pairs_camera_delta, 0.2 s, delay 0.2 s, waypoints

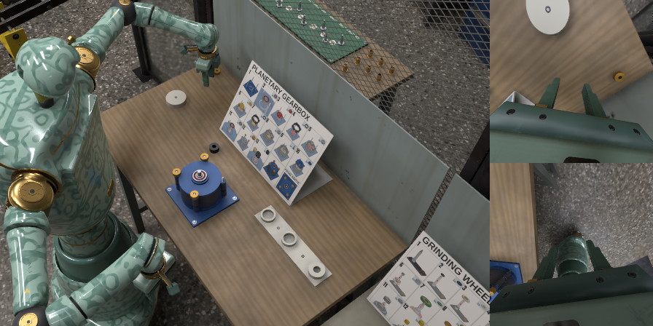R -228 335 1425, 1 60 80, -56 67 -49, 55. L -137 -320 2025, 0 61 79, 33 -75 57, 44. Base. Camera 1511, 0 -60 -80

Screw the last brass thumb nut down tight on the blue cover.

R: position x=-1 y=+0 z=+0 rotation rx=-0.5 ry=+0.3 rz=-0.2 | L: position x=+10 y=-46 z=+72 rotation rx=+0.5 ry=-23.6 rz=-31.5 | base forward=+0 left=+0 turn_left=+0.0
